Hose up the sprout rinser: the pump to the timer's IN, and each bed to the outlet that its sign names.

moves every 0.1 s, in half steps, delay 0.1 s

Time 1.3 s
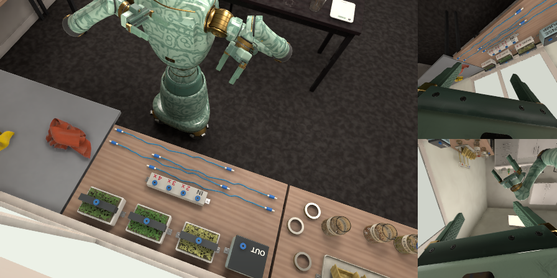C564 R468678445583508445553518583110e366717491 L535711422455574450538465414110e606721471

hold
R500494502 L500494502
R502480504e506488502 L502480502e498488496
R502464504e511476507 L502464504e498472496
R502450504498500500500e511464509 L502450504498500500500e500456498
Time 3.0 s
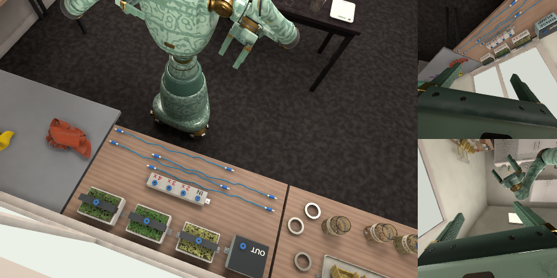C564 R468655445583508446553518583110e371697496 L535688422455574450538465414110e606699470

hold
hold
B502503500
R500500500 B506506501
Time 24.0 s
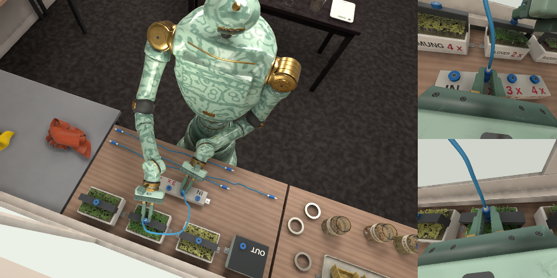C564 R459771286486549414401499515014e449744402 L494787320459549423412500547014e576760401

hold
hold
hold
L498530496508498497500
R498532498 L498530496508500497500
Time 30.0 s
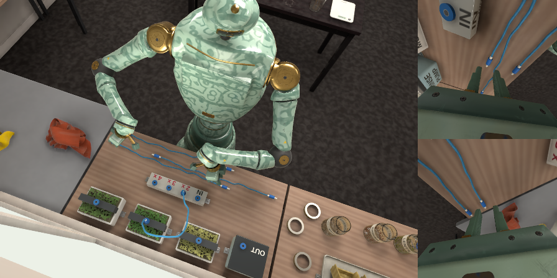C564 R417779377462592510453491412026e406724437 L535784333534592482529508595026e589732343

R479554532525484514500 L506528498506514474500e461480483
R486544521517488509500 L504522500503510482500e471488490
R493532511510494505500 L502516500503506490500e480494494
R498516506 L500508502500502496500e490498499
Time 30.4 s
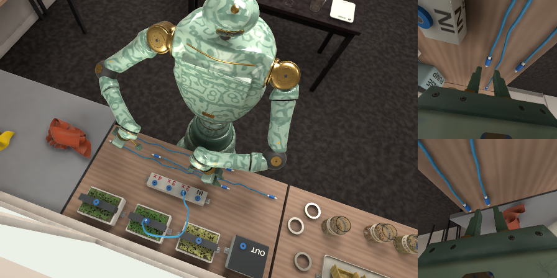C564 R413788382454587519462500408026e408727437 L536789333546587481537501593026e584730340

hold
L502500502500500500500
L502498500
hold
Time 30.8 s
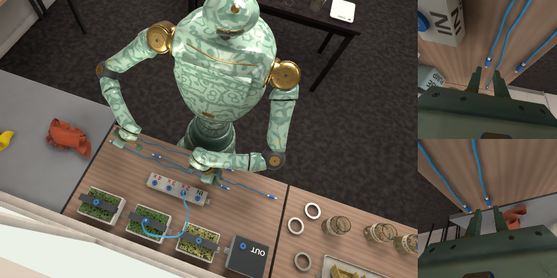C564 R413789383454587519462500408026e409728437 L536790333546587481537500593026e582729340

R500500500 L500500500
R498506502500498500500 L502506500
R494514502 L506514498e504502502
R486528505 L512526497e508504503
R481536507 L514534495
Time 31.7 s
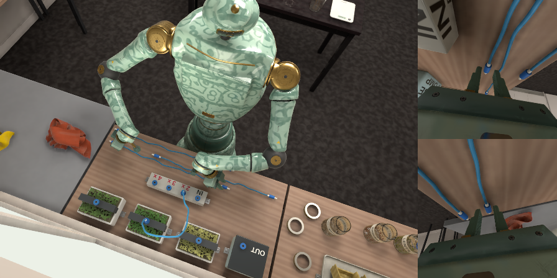C564 R408799384454587519463500407026e410729439 L540798332546587481537500593026e585733343

R492518503 L510516497
R496510504 L506510498
R498504502 L504504498
hold
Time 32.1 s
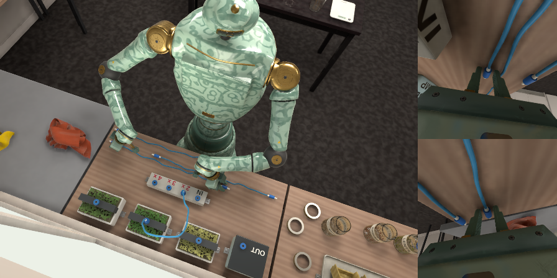C564 R406803385454587518464500407026e410730440 L542802331546587481537500593026e587735345

L500500500
R500500500500500500474 L500500500500500500474
hold
hold
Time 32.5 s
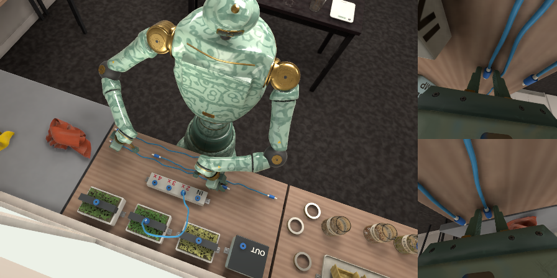C564 R406803386454587519464501407015e410730440 L542803331546587481537500593021e587735345

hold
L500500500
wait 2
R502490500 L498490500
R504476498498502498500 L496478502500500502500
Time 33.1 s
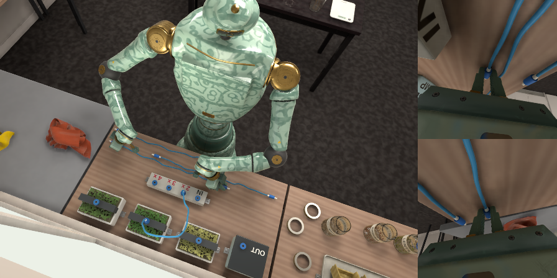C564 R406803385454587518464500407014e410730439 L542802331546587481537500593014e587735345

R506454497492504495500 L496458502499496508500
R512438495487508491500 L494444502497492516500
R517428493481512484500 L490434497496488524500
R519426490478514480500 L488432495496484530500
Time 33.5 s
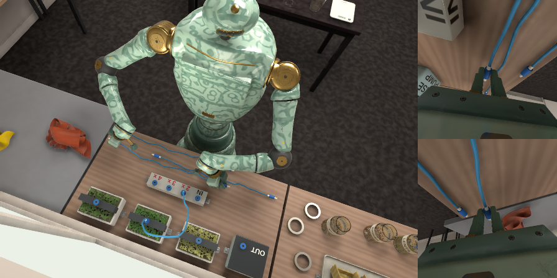C564 R408792384458590514460495409016e407726442 L541793331540590481534505594016e590731342

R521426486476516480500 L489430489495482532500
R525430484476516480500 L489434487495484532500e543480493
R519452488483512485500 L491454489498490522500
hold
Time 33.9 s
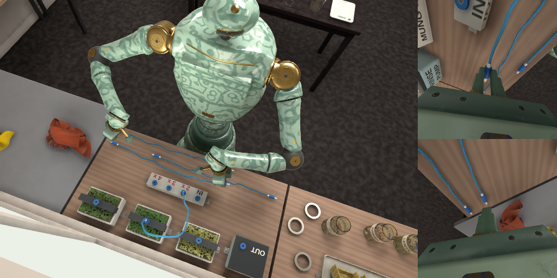C564 R413777381472596501448486415000e402717447 L538779328520596482520514597014e599725338

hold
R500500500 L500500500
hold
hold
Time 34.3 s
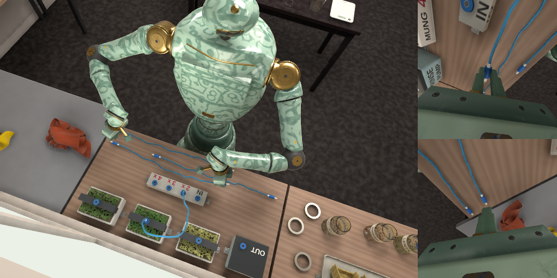C564 R413776380474597501447486416000e401715447 L538778328519597483519514597014e600725338

hold
R500506502504498502526
R502514504509494507500
R504528504515490513500
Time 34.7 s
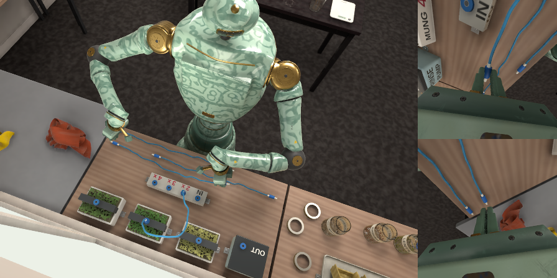C564 R413778381472596503449488415026e402717446 L538778328519597482519514597014e600725338

R504538504521488518500
R504542502524486520500
R502540500524486520500
R502532500519488516500 L500498500
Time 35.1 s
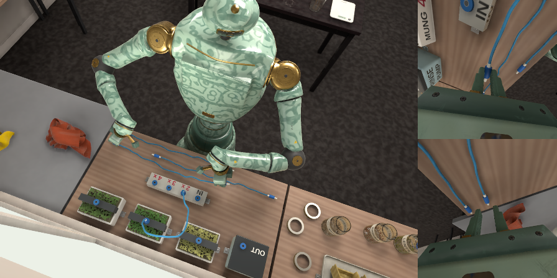C564 R414785381461591514458495410026e405723440 L538778328520597482519514597014e600725338

R502520500513492511500
hold
R500502502
hold
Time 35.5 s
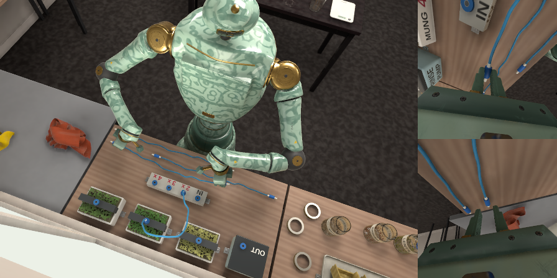C564 R414789381454587519462500407026e409727435 L538778328519597482519514597014e600725338

hold
R498506502
R494516503
R487528507
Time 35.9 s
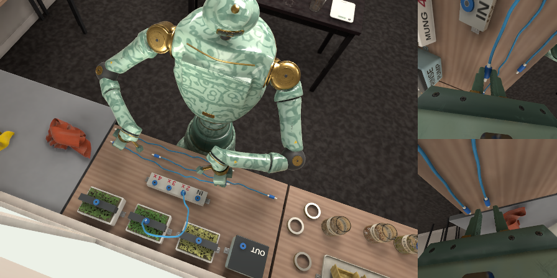C564 R414790382454587519462500407026e409727435 L538778328519597483519514597014e600725338

R483536509
R481538510
R483536511
R485530507
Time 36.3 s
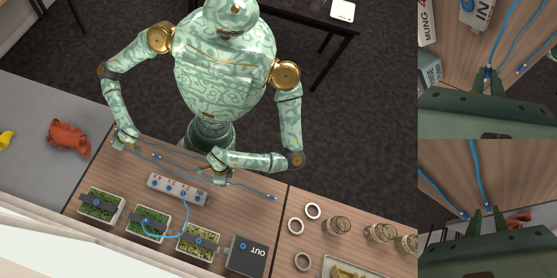C564 R410798383454587519462500407026e410729437 L538778328519597483519514597014e600725338

R488524505
R490516503
R494510503
hold
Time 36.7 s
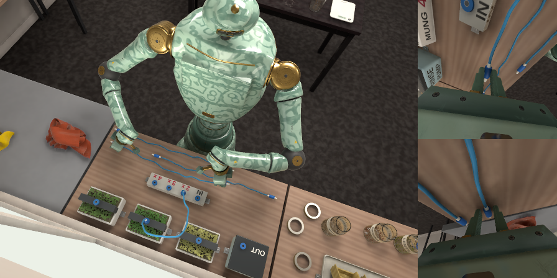C564 R407802384454587519462500407026e410730438 L538778328519597483519514597014e600725338

hold
R500502502500500500474
hold
hold
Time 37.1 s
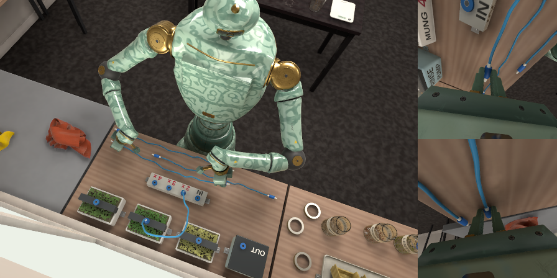C564 R408803385454587519462500407014e410730439 L538778328519597482519514597014e600725338

hold
hold
hold
R500490496 L498492500500500502500
R502476496498502500500 L496482500500498502500
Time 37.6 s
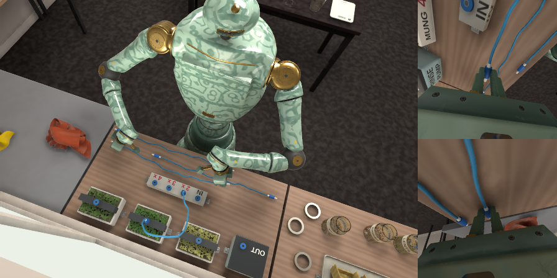C564 R408803385454587519462500407014e410730438 L538778328519597482519514597014e600725338

R506456497492506495500 L492466499499496508500
R510438495487508491500 L490456497499494512500
R517428493481512484500 L489448493496490520500
R519426490478514480500 L487446487496488524500
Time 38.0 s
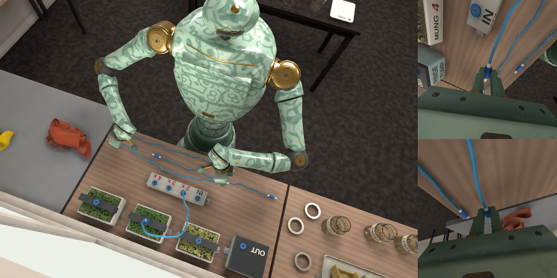C564 R410791383461591513457494410014e406724442 L536769327511598482513517598014e602720336

R521426486476516480500 L484448481496488526500
R525426484476516480500 L484450475496486526500
R528430480474516478500 L482454470496486526500e518500505
R532432477474516478500 L483456464496486528500
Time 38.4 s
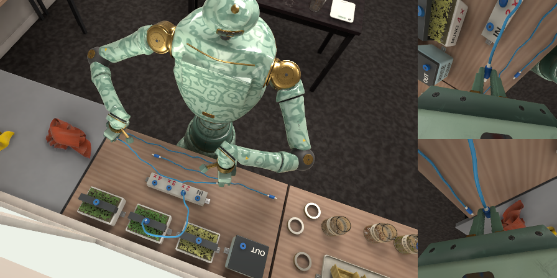C564 R415775379475597499445485418014e401715447 L532758322495598480500520598014e606718336

R536436473474516478500 L483462462496488528500
R539438469474516480500 L481466458494488528500
R541444465474516480500 L482472454494486526500
R545448464474516478500 L480474452496486528500
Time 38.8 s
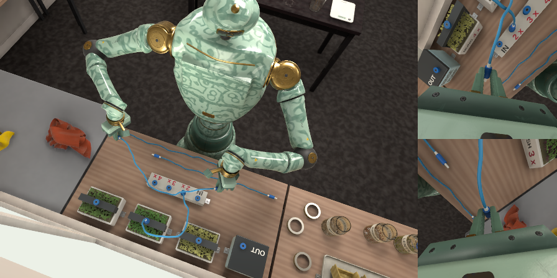C564 R421764374487598485435480427014e399710448 L529752314480595476488522597014e609719337

R547454460474516478500 L482478450496488528500
R552460456474516478500 L482482448496488528500
R554468452474516480500e509528487 L482486448494486526500
R556476450472516480500 L480490446494486528500
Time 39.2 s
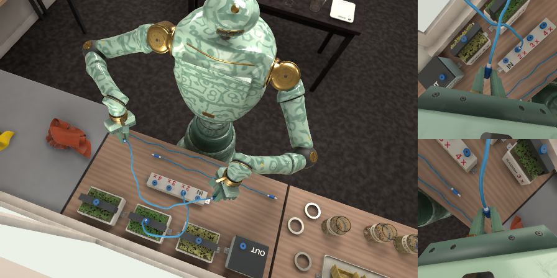C564 R431755365499595467423479440014e399710447 L525748304465589471475521594014e610721339

R556486448472518478500 L478494446494486528500e493528515
R557494446472516478500 L480498446496488528500
R555504446474516480500 L480502448496488526500
R555512446474516480500 L480506446494486528500
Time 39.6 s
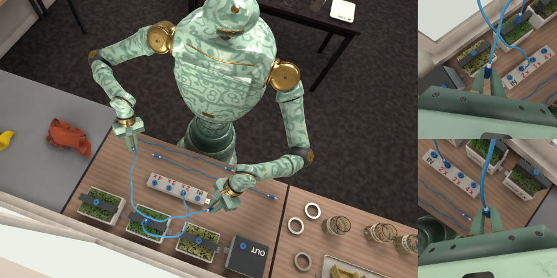C564 R443752354508586449413481454014e403718444 L521747292452580464462517591014e609726341

R550524448472516480500 L478512448494486528500
R546532450472516480500 L480518450496486528500
R544544453472516480500 L478522452496486528500
R538552455474516480500 L480526456494486528500
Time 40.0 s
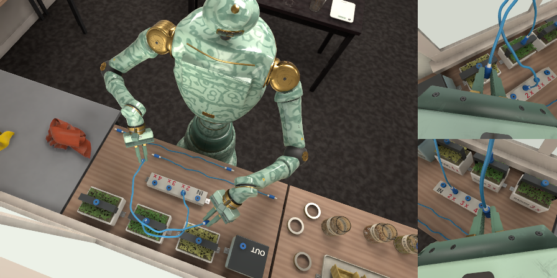C564 R453758342513573432406487468014e412732442 L517750281442569457449511586014e606731344

R529558460474518480500 L479534460494486528500
R525564466474518480500 L479538464496488526500
R518568473475514482500 L480542472496490522500
R512564479481510488500 L484540479497490518500
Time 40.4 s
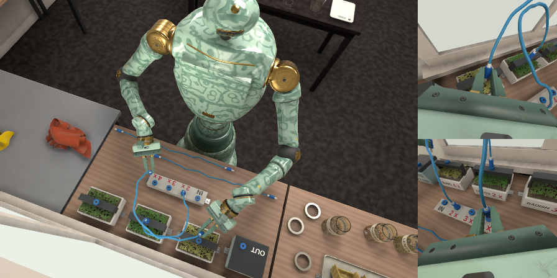C564 R460770334513557419402497482014e425745445 L512757272434556449440503580014e602736348

R507550487489506493500 L487532487497494512500
R505534492 L491522493500498506500
R502518496 L494512498
R500506500500500500500
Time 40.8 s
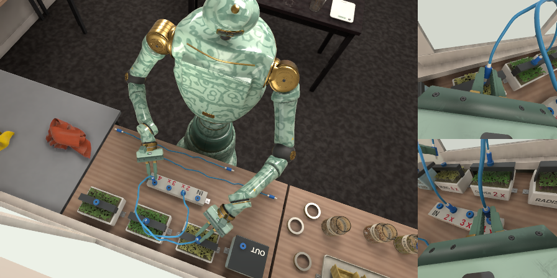C564 R461779331512550414401500486014e434750448 L510764269433550446437500578014e598740351

hold
R500500502
hold
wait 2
L500502500498500502507
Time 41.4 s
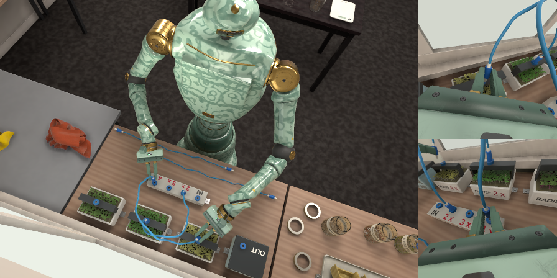C564 R461780331512550414401500486014e434750448 L510764269433550446437500578014e597740351

L500504498496500506500
L500510496493500507500
L500512494493500509500
L498512494493500509500
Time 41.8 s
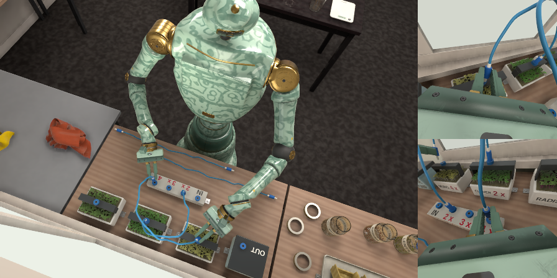C564 R461780331512550414401500486014e434750448 L510765269431547444437500578015e598740351

L500512494493500507500
L500512496496500506500
L502510500
L502506502
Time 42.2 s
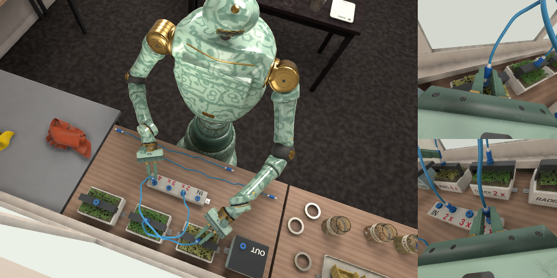C564 R461780331512550414401500486014e434750448 L510768267429540443437500578015e598741352

L502506502500500498500
L502504502504500494500
L506502504507500493500
L507502509507500491500
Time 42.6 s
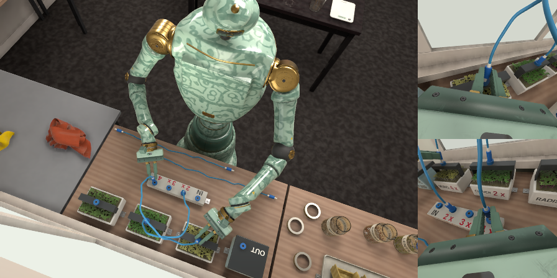C564 R461780331512550414401500486014e434750448 L510769267429541443437500578015e598741352

L511502509507500491500
L509504509507500491507
L508504505507498493500
hold
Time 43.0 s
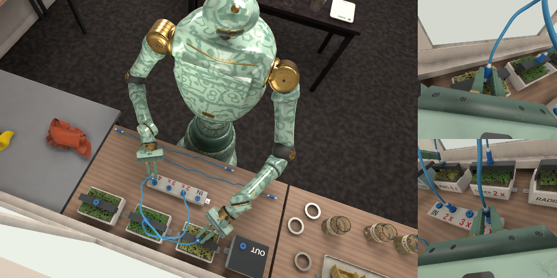C564 R461780331512550414401500486014e434750448 L511769269432548445437500578015e598740352

L502502502502500498500
hold
hold
L502502502
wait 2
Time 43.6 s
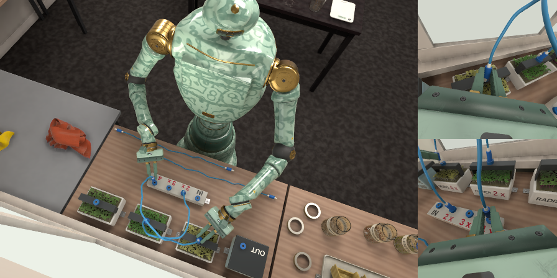C564 R461780331512550414401500486014e434750448 L512769269433549445437500578015e598740352

L502492502500500498490
L500482500500500500500
L500474500
L500474500
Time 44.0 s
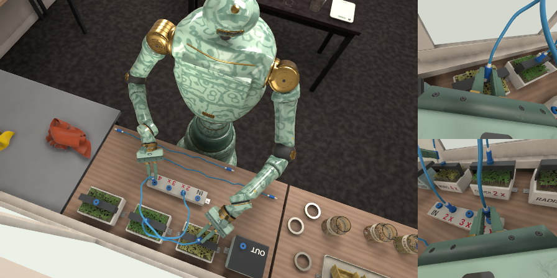C564 R461780331512550414401500486014e434750448 L512766269433550445437500578014e599740351

L500482500
hold
hold
L498502500498500502507
L496506500496500504500
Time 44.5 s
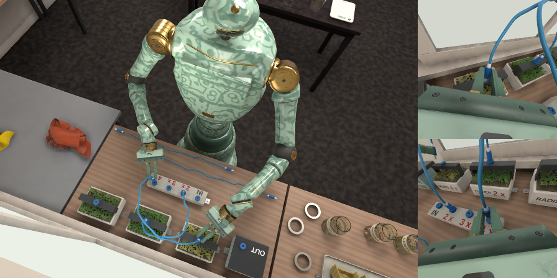C564 R461780331512550414401500486014e434750448 L512764269433550445437500578014e599739351

L492510497495500508500
L492510495493500509500
L492512495493500509500
L494512496493500507500
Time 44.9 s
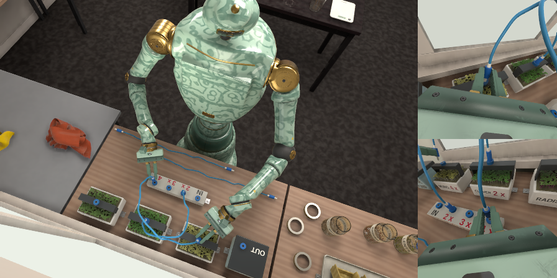C564 R461780331512550414401500486014e434750448 L511766268431545444437500578015e598740352

L496512498496500506500
L500510500
L502508502
L502506502500500498500
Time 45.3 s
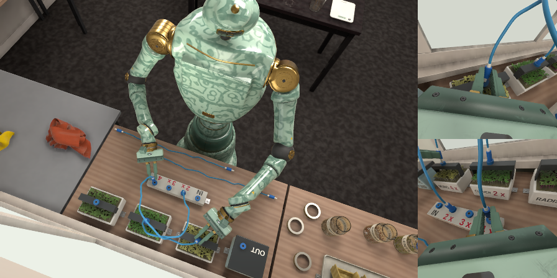C564 R461780331512550414401500486014e434750448 L510768267429540442437500577015e598741352

L504502504502500494500
L506502504507500493500
L507502507509500491507
L509502509509500491500
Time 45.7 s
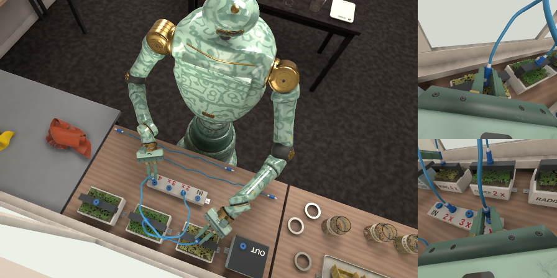C564 R461780331512550414401500486014e434750448 L510769268430543443437500577015e597741352

L509504509507500491500
L507504507505500492500
L506504502504500496500
hold
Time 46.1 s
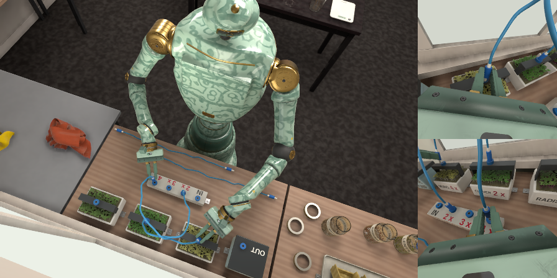C564 R461780331512550414401500486014e434750448 L511768269432549445437500578015e598740352

hold
hold
L502494502500500498490
L502484502
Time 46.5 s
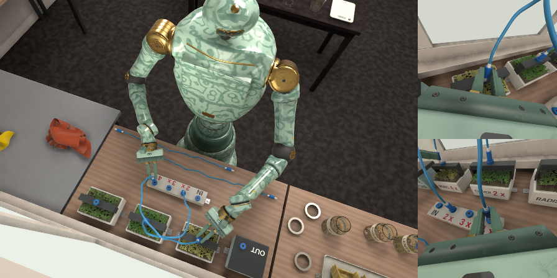C564 R461780331512550414401500486014e434750448 L511768269432549445437500578015e598740351

L502474500
L500474500
L500482500
hold
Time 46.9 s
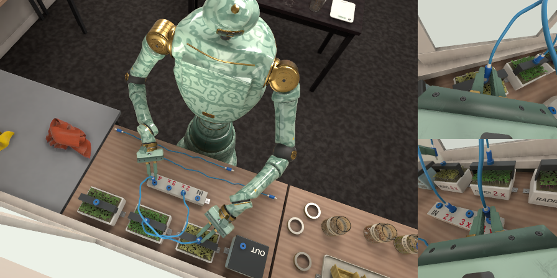C564 R461780331512550414401500486014e434750448 L512764269433550445437500578014e599740351

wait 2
L500500502
L500500502498498502500
L500500502496498504500
L498500500491494509500
